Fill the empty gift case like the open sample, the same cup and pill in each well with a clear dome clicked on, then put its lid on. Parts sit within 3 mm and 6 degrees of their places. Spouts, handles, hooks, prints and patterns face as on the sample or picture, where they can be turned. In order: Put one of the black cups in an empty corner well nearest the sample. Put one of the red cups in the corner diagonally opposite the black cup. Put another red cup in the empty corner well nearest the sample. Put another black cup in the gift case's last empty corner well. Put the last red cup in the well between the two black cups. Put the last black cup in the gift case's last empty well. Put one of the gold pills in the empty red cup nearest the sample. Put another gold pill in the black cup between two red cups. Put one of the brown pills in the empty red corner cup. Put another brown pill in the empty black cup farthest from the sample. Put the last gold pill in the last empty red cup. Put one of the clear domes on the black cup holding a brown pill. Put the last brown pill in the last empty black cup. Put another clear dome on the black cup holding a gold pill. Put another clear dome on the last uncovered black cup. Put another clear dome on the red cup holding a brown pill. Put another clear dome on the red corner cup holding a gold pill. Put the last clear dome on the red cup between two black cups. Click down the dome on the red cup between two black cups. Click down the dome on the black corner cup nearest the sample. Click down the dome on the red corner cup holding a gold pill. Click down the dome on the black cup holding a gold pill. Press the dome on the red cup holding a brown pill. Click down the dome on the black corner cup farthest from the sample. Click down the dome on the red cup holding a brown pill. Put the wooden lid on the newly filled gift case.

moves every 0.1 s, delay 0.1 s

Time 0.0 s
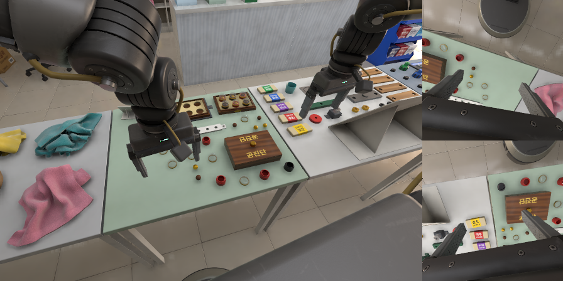C549 R585600362500600500406500466110e619506315 L480597311500600500406500465110e428499288 E479549

hold
R500498500 L500498500
R500492500e500492500 L500492500e500492500
R500483500e500483500 L500484500e500483500
R500475499e500476500 L500476499e500477500
R500472499e500475498 L500472499e499474498
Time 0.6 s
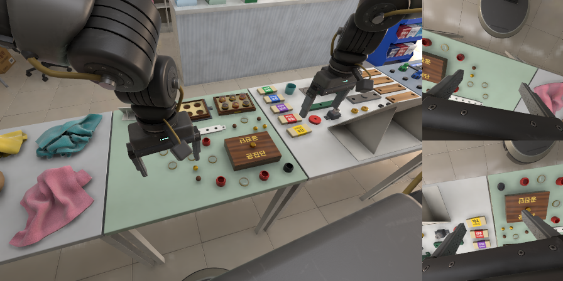C549 R585599362500600500406500466110e619506315 L480596311500600500406500465110e428499288 E479549

R500473499e500476498 L500472499e499475498
R500477500e500478500 L500477500e500478499
R499479500e499478500 L499479500e500479500
R499480500e500479501 L499480500e500479501
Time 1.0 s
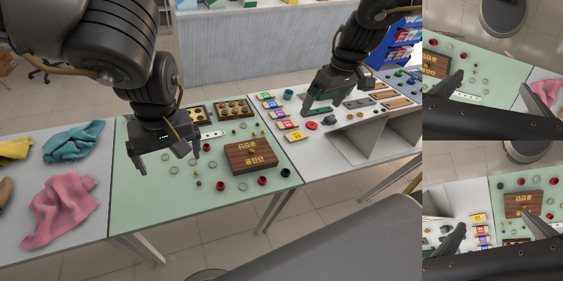C549 R585598362500600500406500466110e620506315 L480595311500600500406500465110e428498288 E479549

R500478500e500478500 L500478500e500478500
R500479499e500479500 L500479500e500479501
R500481500e500480501 L500482500e501480502
R500489499e501486503 L500489499e501486503
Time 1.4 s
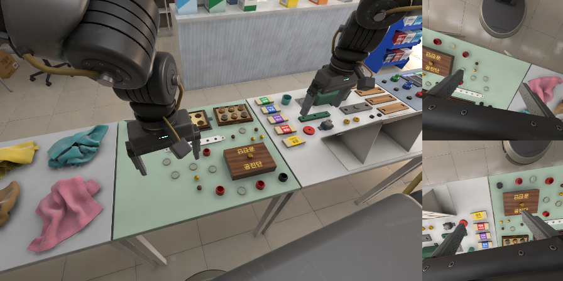C549 R585598362500600500406500466110e619505315 L480595311500600500406500465110e428498287 E479549

R500496500 L500496500
hold
hold
hold
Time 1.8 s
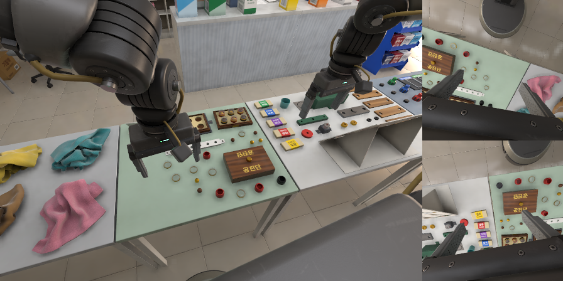C549 R585600362500600500406500466110e620507315 L480597311500600500406500465110e428499288 E479549

hold
hold
R501500500
R504502499500499500500
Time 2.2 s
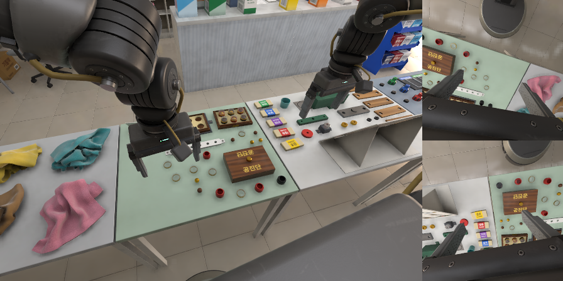C549 R585600362500600500406500466110e620507315 L480597311500600500406500465110e428499288 E479549

R510505497501498500500
R515508494501496500500e511503491
R520512491501495500500e513503488
R523515489502493500500e516506486
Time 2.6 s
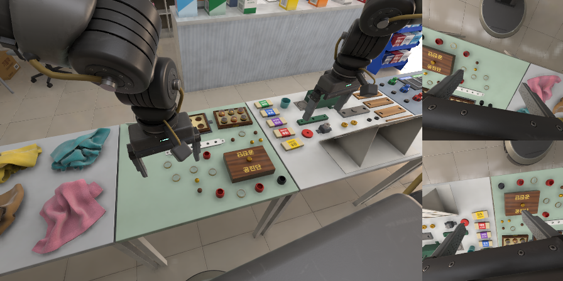C549 R589602360500600501407500463110e623508313 L480597311500600500406500465110e428499288 E479549

R525520485502491501500e521510483
R525524482501490501500e523513482
R524529478501489502500e523517482
R520533475501487503500e524520481
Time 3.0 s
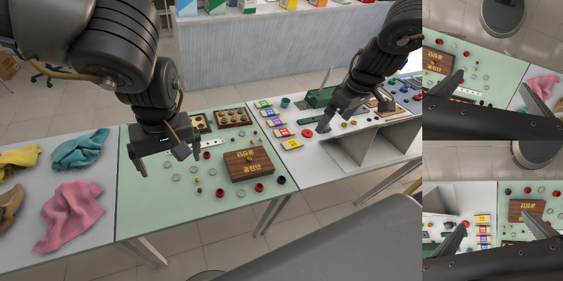C549 R598610355499600503412500452110e630512307 L480597311500600500406500465110e428499288 E479549

R515537471501486503500e524524481
R509540467501484504500e524528481
R500542465501482505500e522532483
R491543464501481506500e520533485
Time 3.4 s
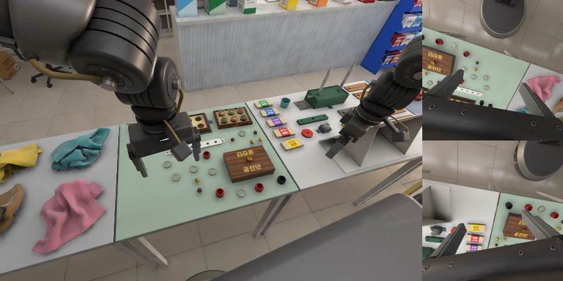C549 R605625343493600503424497436110e640521299 L480597311500600500406500465110e428499288 E479549

R483543462501480507500e517537488
R476541462502479507500e514538491
R469538462502479508500e511538494
R464534463502479508500e507538498
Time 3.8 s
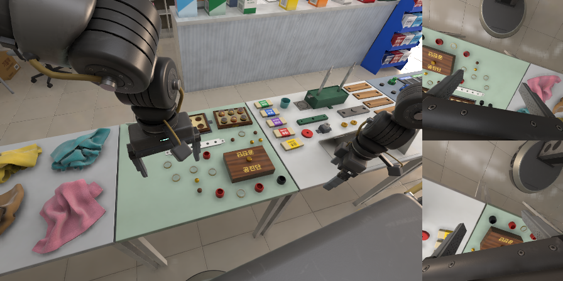C549 R599643328483598502446492416110e647536294 L480597311500600500406500465110e428499288 E479549

R461528464503478509500e504537499
R460524465503478509500e502535502
R461518467504479508500e498530505
R462514469504481507500
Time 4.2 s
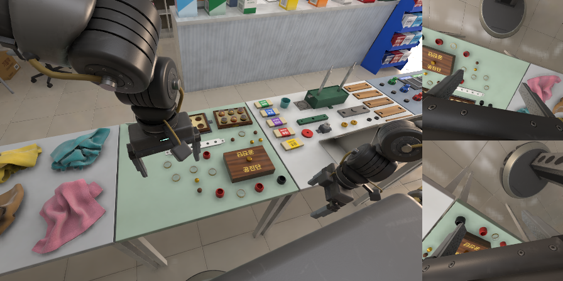C549 R583655314471596499475491404110e649551294 L480597311500600500406500465110e428499288 E479549

R465510472503482506500
R469507475503483506500e496522509
R474505478503485505500e495517509
R478503482504487505500e493512509
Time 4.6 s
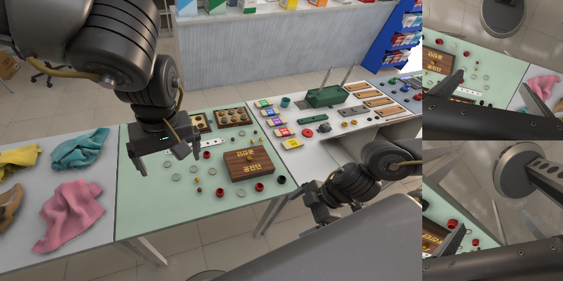C549 R569659302463593495501495400110e648562297 L480596311500600500406500465110e428499288 E479549

R483503484502490504500
R488500489501493502500
R492500492501495501500
hold
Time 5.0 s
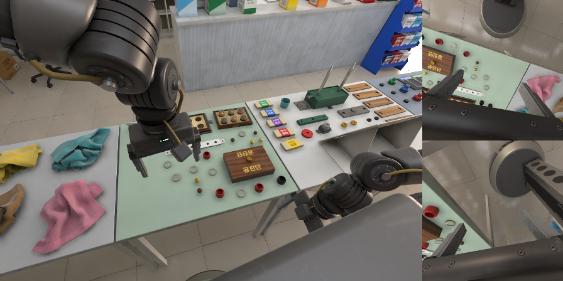C549 R561661296459591492517499401110e645567300 L480597311500600500406500465110e428499288 E479549

hold
hold
B500500499
B500500494
B501500484
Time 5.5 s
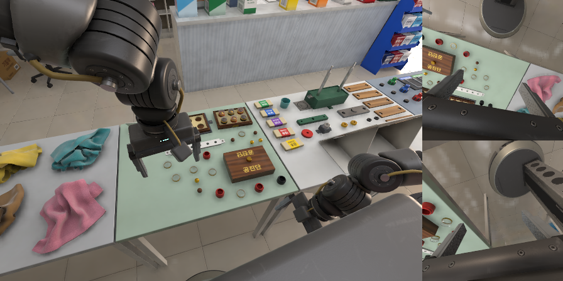C549 R560661295459591492519500402110e645568300 L480597311500600500406500465110e428499288 E479549

B502500471
R501500499 B503500460
L502500500 B504500451
B504500443
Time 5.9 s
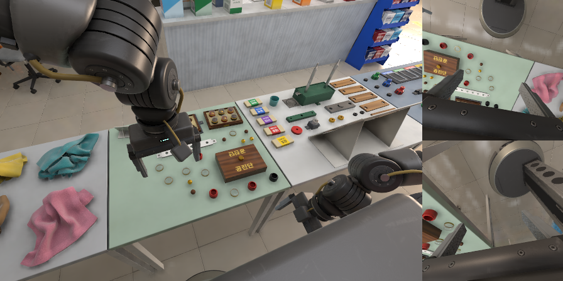C549 R561661295459591492519500402110e645568300 L480597311500600500406500465110e428499288 E479549

B505500435
B505500429
R501500499 B506500425
L501500500 B506500422
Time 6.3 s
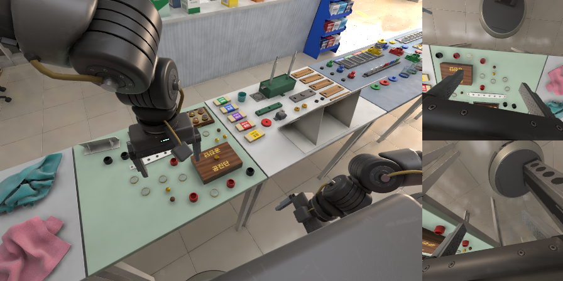C549 R561661295459591492519500402110e645568300 L480597311500600500406500465110e428499288 E479549

B506500419
B505500420
B506500422
B506500426
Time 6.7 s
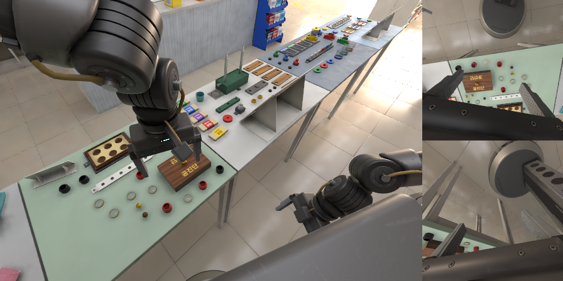C549 R561661295459591492519500402110e645568300 L480597311500600500406500465110e428499288 E479549

B505500430
B504500437
B504500444
R499499500 B504500452
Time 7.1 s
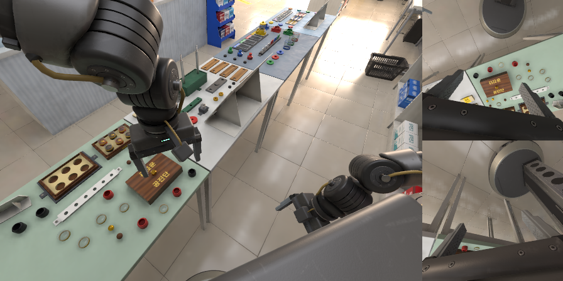C549 R561661295459591492519500402110e645568300 L480597311500600500406500465110e428499288 E479549

B503500463
L498500500 B502500474
B501500485
R499500500 B502500497
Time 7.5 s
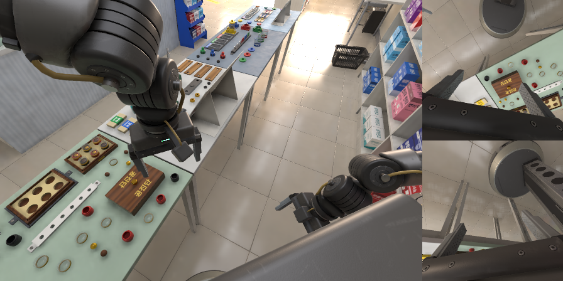C549 R560661295459591492519500402110e645568300 L480597311500600500406500465110e428499288 E479549

R499500500 L498500499 B505500509
B512500522
R498500502 B519501534
L497501503 B525501544
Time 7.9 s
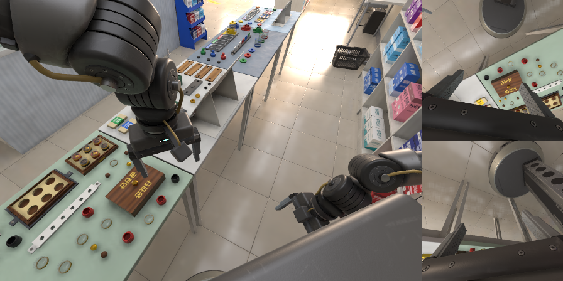C549 R560661296458591492519500402110e644568301 L479597312500600500406500465110e427499289 E479549

B530501554
R498500501 B535502561
B539502570
B542503574
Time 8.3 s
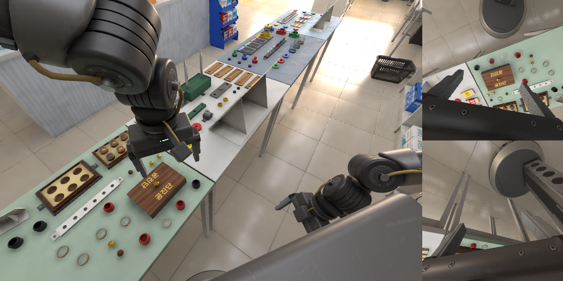C549 R560661295459591492519500402110e645568300 L479597311500600500406500465110e427499288 E479549

B543503577
L498500500 B544503579
B543503576
B541503573
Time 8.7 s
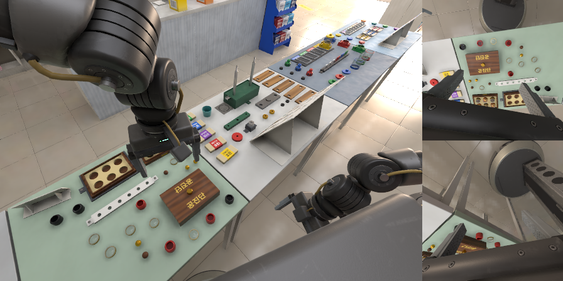C549 R560661295459591492519500402110e645568300 L479597311500600500406500465110e427499288 E479549

B538503569
B534502561
B529502551
B523501540
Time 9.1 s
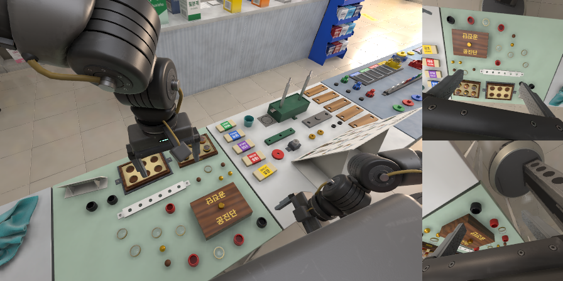C549 R560661295459591492519500402110e645568300 L480597311500600500406500465110e428499288 E479549

B517501531
L502499498 B510501518
hold
R502500498
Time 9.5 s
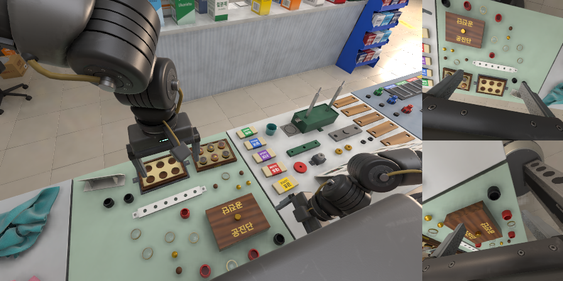C549 R560661295459591492519500402110e645568300 L480597311500600500406500465110e428499287 E479549

R502500498
hold
hold
B500500500
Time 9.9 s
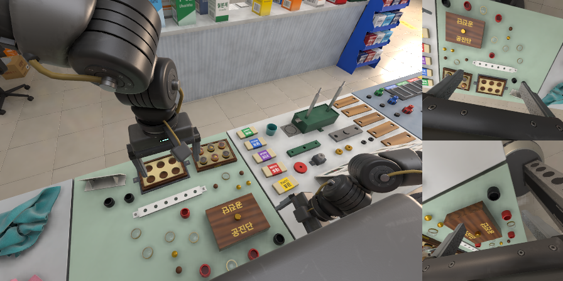C549 R560661295459591492519500402110e645568301 L480597311500600500406500465110e427499289 E479549

E512505
E537516
E565527
E579533
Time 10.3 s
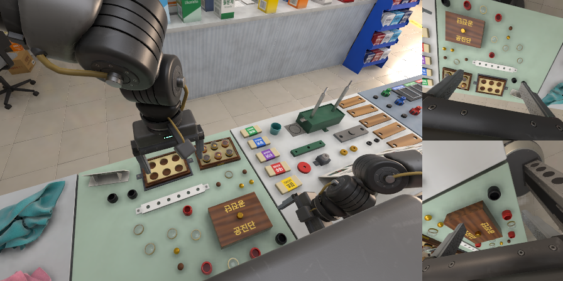C550 R563661293458591494514500401110e648568294 L483596312500600500405500469110e430499292 E482550

E570529
hold
hold
hold
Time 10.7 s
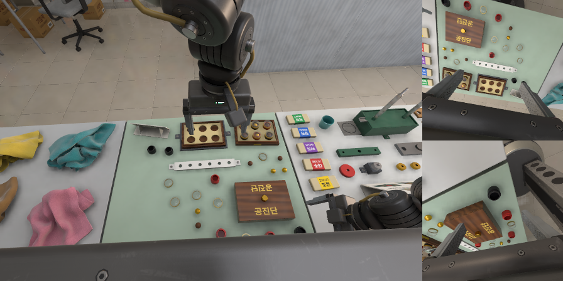C557 R579658274458591506485500401110e660566250 L508594316500600500400500498110e451496311 E499557

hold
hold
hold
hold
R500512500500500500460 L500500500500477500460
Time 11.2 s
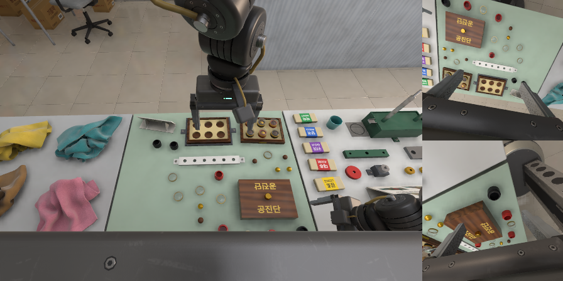C558 R580658272459591507483500402110e661565247 L510594316500600500400500500110e453496313 E500558

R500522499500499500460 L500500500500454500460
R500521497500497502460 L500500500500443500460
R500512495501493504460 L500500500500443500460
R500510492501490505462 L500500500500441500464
